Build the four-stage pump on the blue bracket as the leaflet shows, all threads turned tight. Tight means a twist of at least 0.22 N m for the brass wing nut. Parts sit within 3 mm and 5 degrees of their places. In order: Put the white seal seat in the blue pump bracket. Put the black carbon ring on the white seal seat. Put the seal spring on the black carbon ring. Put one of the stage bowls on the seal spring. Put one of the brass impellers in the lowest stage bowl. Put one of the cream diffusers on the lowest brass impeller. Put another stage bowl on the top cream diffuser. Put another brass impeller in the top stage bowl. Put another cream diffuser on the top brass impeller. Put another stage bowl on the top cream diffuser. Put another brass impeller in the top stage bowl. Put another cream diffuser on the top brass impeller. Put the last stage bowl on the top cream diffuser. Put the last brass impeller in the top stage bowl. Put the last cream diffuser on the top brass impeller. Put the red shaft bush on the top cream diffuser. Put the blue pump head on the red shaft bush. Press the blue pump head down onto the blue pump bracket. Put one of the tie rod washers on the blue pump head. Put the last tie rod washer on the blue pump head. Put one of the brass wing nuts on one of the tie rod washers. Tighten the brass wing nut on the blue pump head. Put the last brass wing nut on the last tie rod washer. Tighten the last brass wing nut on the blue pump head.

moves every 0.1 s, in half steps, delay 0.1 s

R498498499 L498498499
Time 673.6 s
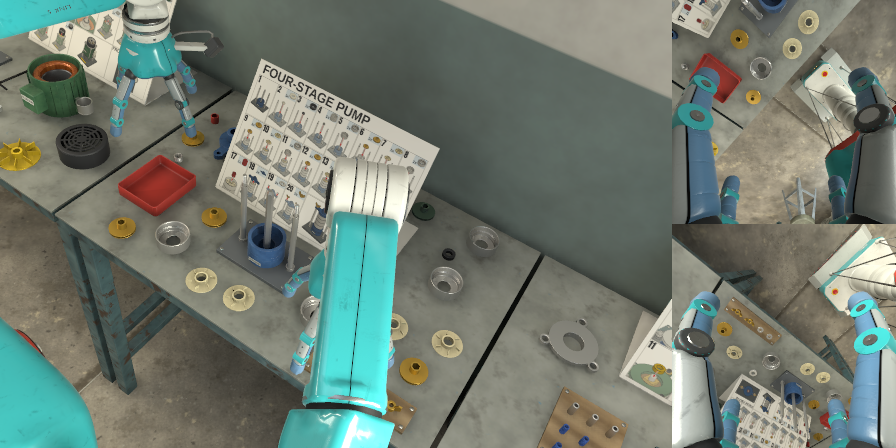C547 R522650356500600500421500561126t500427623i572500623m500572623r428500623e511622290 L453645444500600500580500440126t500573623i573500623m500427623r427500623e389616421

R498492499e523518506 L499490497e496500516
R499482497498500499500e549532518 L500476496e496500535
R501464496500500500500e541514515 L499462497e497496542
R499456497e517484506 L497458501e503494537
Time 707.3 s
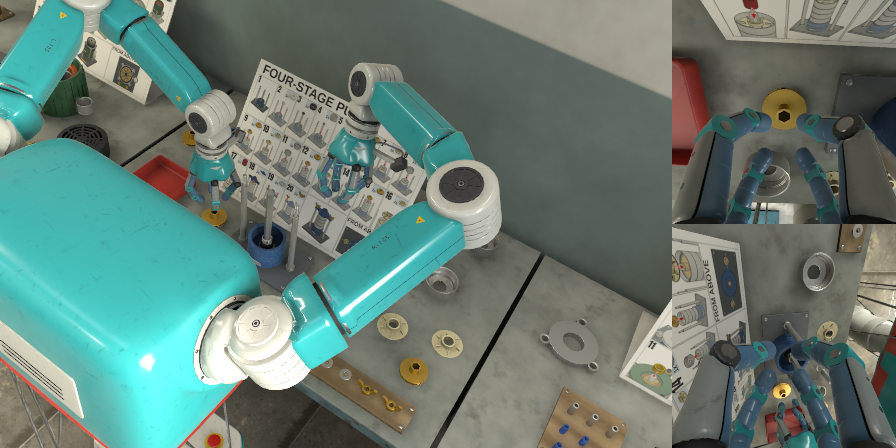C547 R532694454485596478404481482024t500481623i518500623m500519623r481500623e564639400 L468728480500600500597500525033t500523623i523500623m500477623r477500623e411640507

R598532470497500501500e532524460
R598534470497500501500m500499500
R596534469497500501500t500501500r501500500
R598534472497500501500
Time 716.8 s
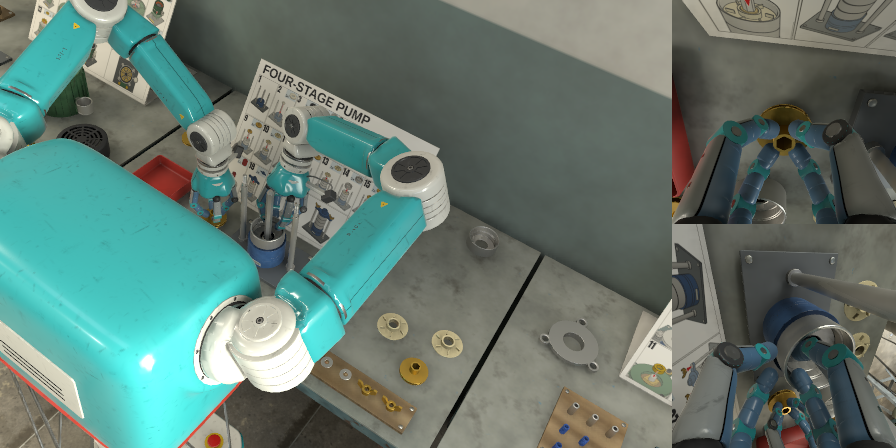C547 R503724464482596477404478482021t500483623i517500623m500517623r483500623e552654419 L469739480500600500595500530016t500515623i514500622m500485622r485500622e415646508

R499466497 L500468500t500495497i493500497m500507497r507500497
R499434497 L501438498t500496498m500506498
R499408497e497450486 L500412496500502500500
R500394496t500496500i504500500m500504500r496500500e495446483 L502398494500504500500
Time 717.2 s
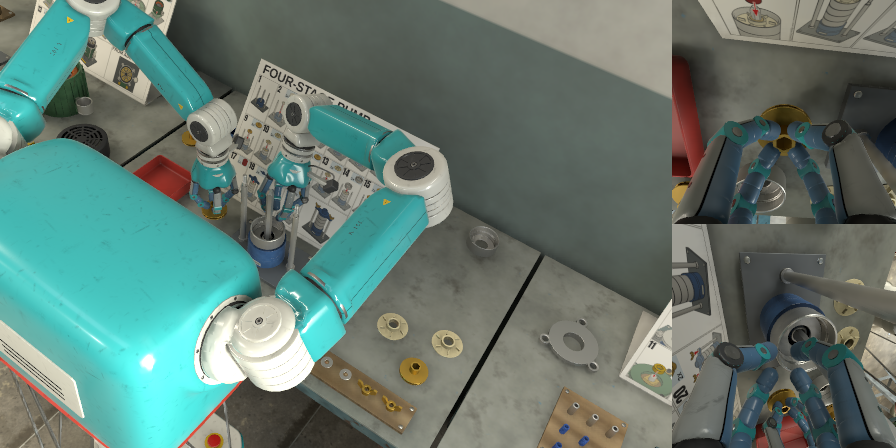C547 R503715464482596477404478482020t500483623i517500623m500517623r483500623e552650418 L469731480500600500595500530014t500514622i513500622m500486622r486500622e413643508

R507390488503504497500t500491500i509500500m500509500r491500500e501442473 L510392491500506500500
R518400475504506495500e511442459 L516394485
R536422447507508492500 L522394480500504500500
R551450425508510490500 L525396477500504500500
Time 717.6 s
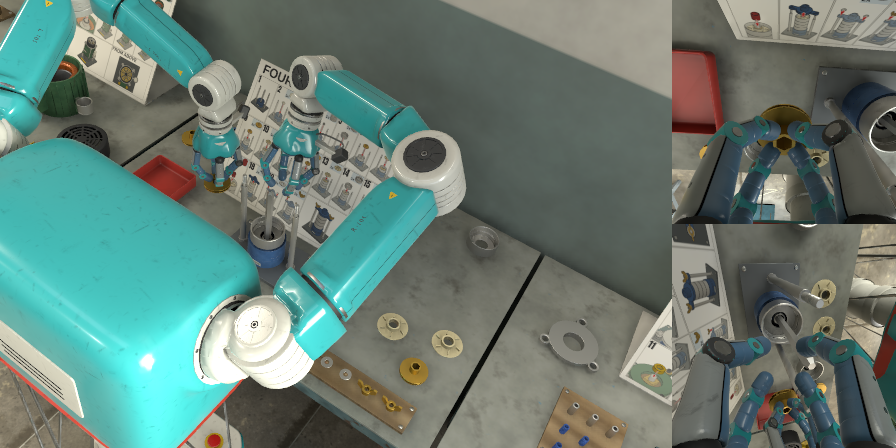C547 R507692459485597481403482485037t500475623i525500623m500525623r476500623e555635408 L472706477500600500596500526014t500514622i513500622m500486622r486500622e408629503

R560482413508512490500 L531400473500504500500
R559510415508512490500e551486408 L539408470500506500500
R543546422508512490500 L554434458
R527574431509512488500 L569462446502504501500
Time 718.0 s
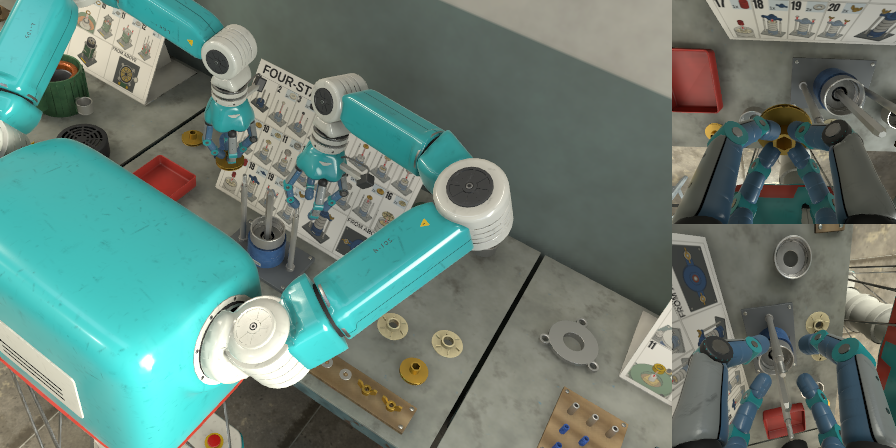C547 R519695441491599489401490493038t500474623i526500624m500526623r475500623e566632389 L481688471500600500597500523014t500514622i513500622m500486622r486500622e414623496

R518590439508514490500 L575486442502504501500e581494453
R514590445510512491500 L569500446500504500500e573502457
R509586452510512491500 L553510455e557508468
R506580460509510493500 L535510468e541510477
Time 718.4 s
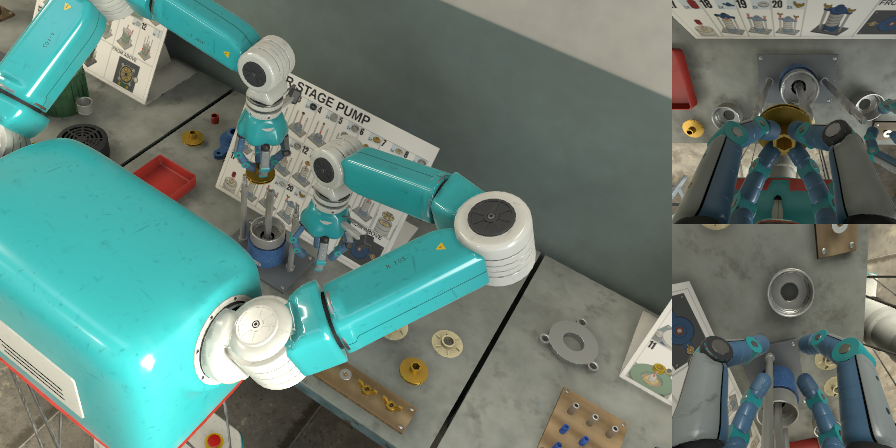C547 R522712431497600496400497501038t500474623i526500624m500526623r475500623e571636383 L494687461499600500598500521014t500514622i513500622m500486622r486500622e427622489

R506566472506508496500 L519506483e519506488
R504550484505504498500 L507500494
R498526493503502499500
L498496499500502500500
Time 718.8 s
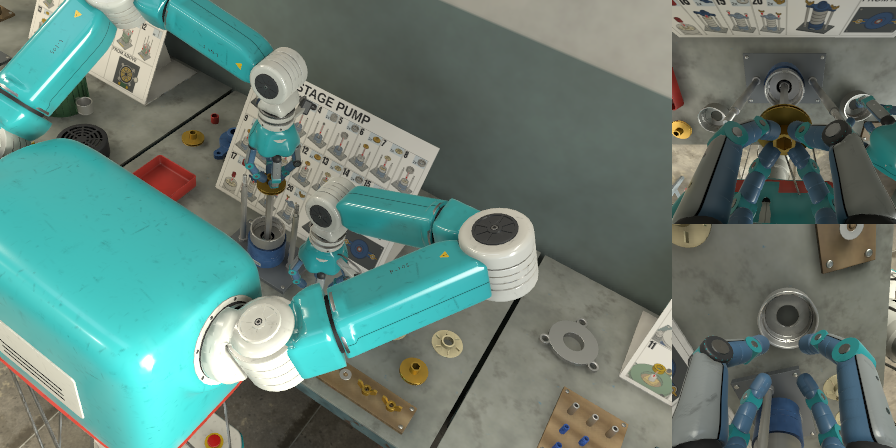C547 R523726426500600500400500506038t500474623i526500624m500526623r475500623e573642382 L498688458500600500598500521014t500514622i514500622m500486622r486500622e432624486

hold
R500496500
L499500497
L499506497499498502500
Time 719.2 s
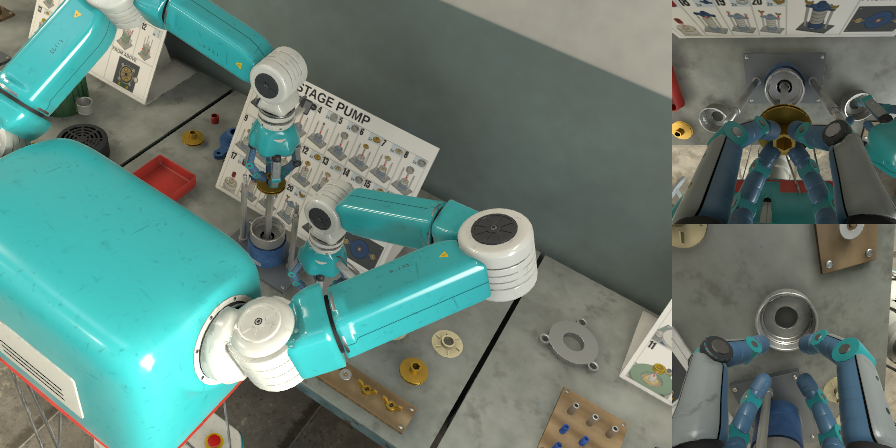C547 R523726426500600500400500506038t500474623i526500624m500526623r475500623e574643383 L498688458500600500598500520014t500514622i513500622m500486622r486500622e432624486

L499512497499498504500
L499512497
L498510499
L498512499
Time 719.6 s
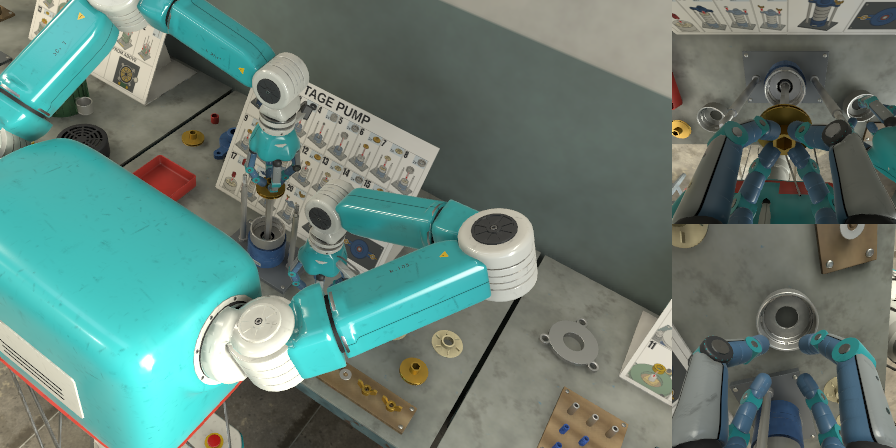C547 R523726426500600500400500506038t500474623i526500624m500526623r475500623e574643383 L498691457498600500598502521014t500514622i513500622m500486622r486500622e434625486

L498516499
L499528497
L499542497
L499558497
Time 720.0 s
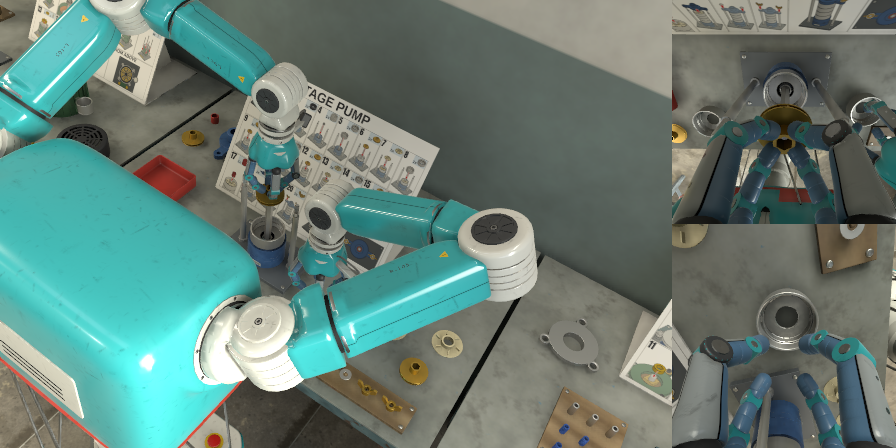C547 R523726426500600500400500506038t500474623i526500624m500526623r475500623e574643383 L498697457498600500598502521014t500514622i514500622m500486622r486500622e434627487

L499568497
L499564497
L499554497
L499538497m500507497
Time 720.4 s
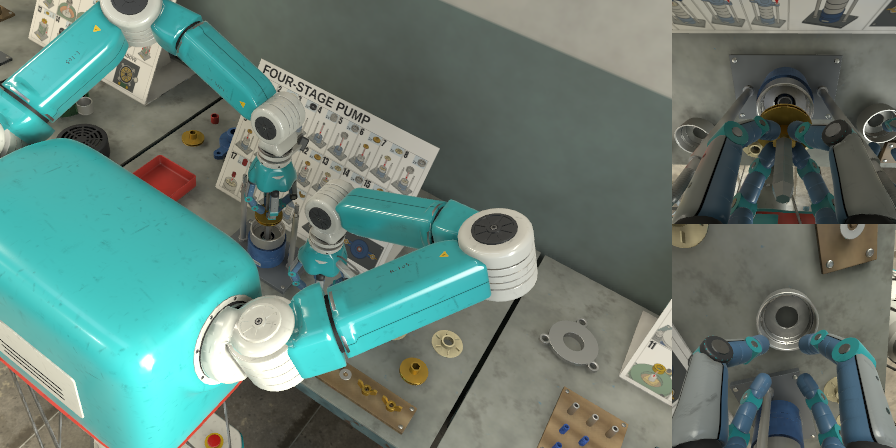C547 R523726426500600500400500506038t500474623i526500624m500526623r475500623e574643383 L498712458498600500598502521014t500514622i514500622m500487622r486500622e438634489

L499524497
L499510497
L499502497
hold
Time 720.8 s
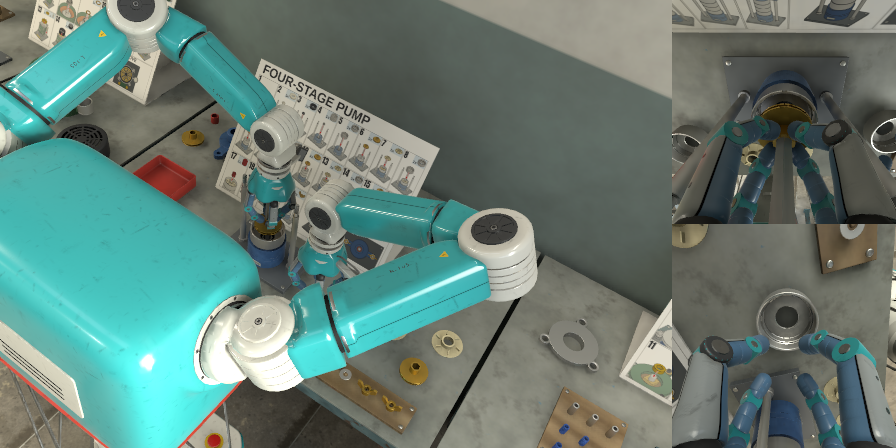C547 R523726426500600500400500506038t500474623i526500624m500526623r475500623e574643383 L498716458498600500598502521014t500514622i514500622m500487622r486500622e439636489

hold
L499498497t500497499i495501498m500505498r504501499
L499500497t500499499i498500499m500502499r501500499
Lt500501500i501500500m500499500r499500500
Lt500502500i502500500m500498500r498500500
Lt500503500i502500500m500497500r497500500
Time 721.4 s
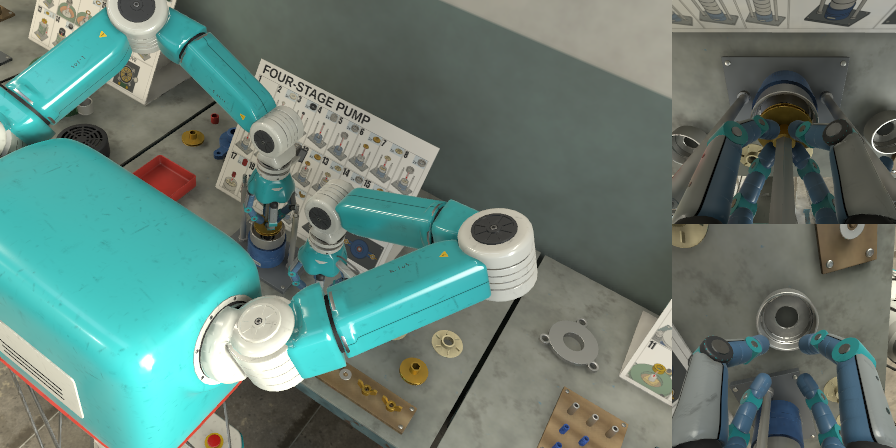C547 R523726426500600500400500506038t500474623i526500624m500526623r475500623e574643383 L498716458498600500598502521015t500515622i515500623m500486622r486500622e439636489

Lt500502500r498500500
Lt500502500i502500500m500497500r498500500
Rt500498501i504500501m500502501r496500501 Li502500500
Rt500487504i517500504m500513504r484500503 Lm500498501r498500501
Rt500472504i545500499m500530504r460500502 Lt500501501i502500501
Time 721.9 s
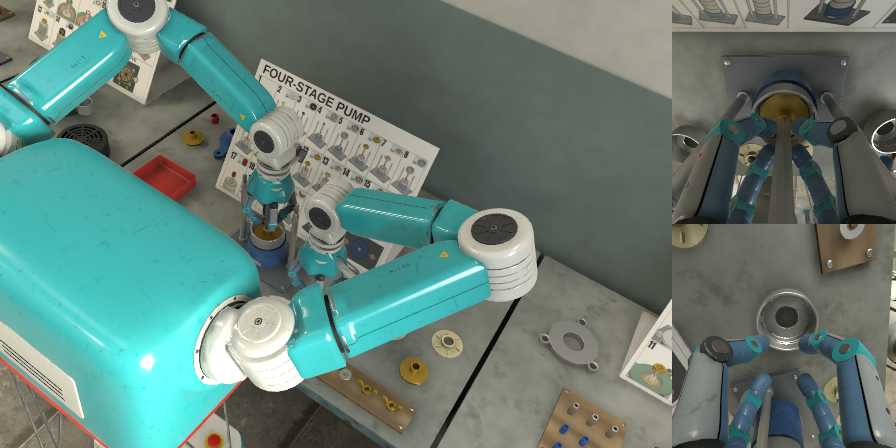C547 R523726426500600500400500506039t500474623i526500624m500526623r474500623e574643383 L498716457498600500598502521022t500518623i517500623m500483622r483500622e439636489

Rt500464500i554500492m500540500r444500492
Rt500468496i548500485m500535496r451500486
Rt500481496i531500484r471500487 Lr499500500
Rt500490497m500509497r487500492
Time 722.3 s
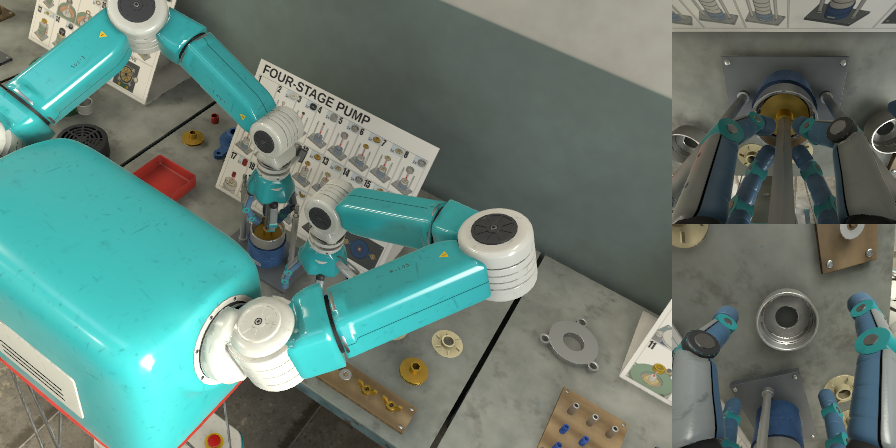C547 R523726426500600500400500506113t500438626i579500620m500563626r422500621e574643383 L498716457498600500598502521024t500519623i519500623m500481623r482500623e439636489

Ri509500493r490500492
hold
R515496499t500510500m500492500 L498482499
R542494496t500513500m500488500 L498454499
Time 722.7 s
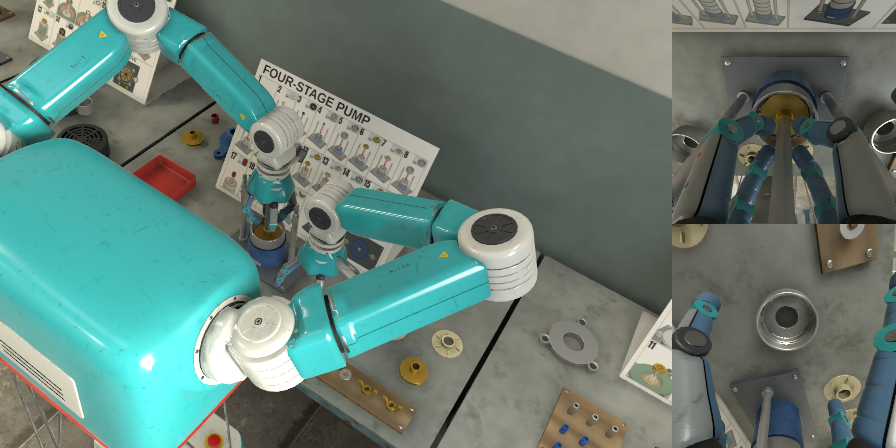C547 R523726426500600500400500506126t500428623i596500609m500572623r406500610e574643382 L498716457498600500598502521024t500519624i519500623m500481623r481500623e439636489

R570492494t500512500m500489500 L499424497t500508500i508500500m500492500r492500500
R591494495501500498500t500508499m500490499 L498404499t500516500i516500500m500484500r484500500e476454489
R600496494501498498500t500505500m500490500 L485402505t500523500i523500500m500476500r477500501e466452494
R604498496t500505500m500489500 L463410519t500521500i522500500m500478500r478500501e448456509
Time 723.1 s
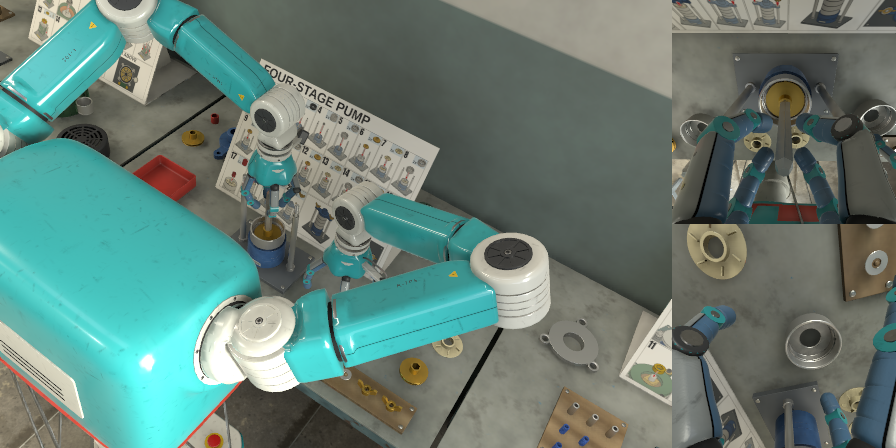C547 R537725425500600500400500506103t500442623i596500608m500559624r404500608e577644371 L498702457498600500598502521038t500526624i525500624m500475623r475500623e436630488

R603498497t500505500m500489500 L440434531t500513499r485500499
R603500499t500506500m500489500 L425462543500500500500r492500499
R602502501t500507500m500489500e501506473 L420496549
R605502504501498498500t500508500m500488500e501506485 L423528553500500500500t500501500
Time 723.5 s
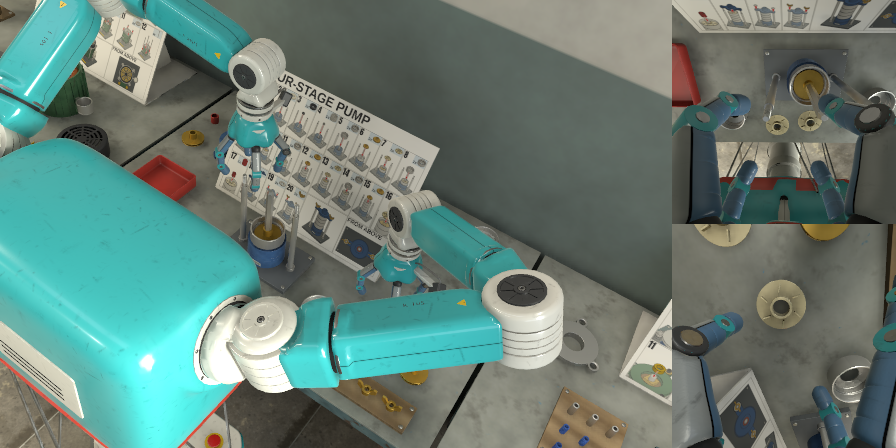C547 R562725424500600500400500505081t500450623i596500608m500544623r404500608e578647358 L484688465499600500598501521079t500547623i546500624m500454623r454500623e417622495

R599502509t500508500m500488500e503508492 L432556545
R586504508t500507500m500488500e503510503 L446576531
R576504509t500511500m500494500 L454588521501500498500
R570504507t500512500m500494500 L457590518
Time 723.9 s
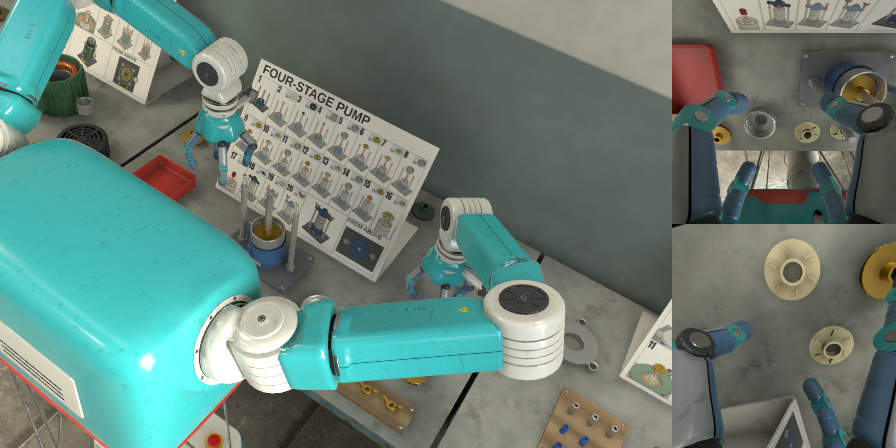C547 R580726426500600500400500504061t500458623i596500608m500532624r404500608e579648358 L472699473499600499598501521080t500547623i547500624m500453623r453500623e409626501

R562504506t500512500m500496500 L460586517
R556508505t500502499m500494498 L465580513500502500500e493532519
R547510506t500504498i496500503m500489496r502500502 L475568510
R535514504t500501500i499500500m500498500r499500500 L483554506
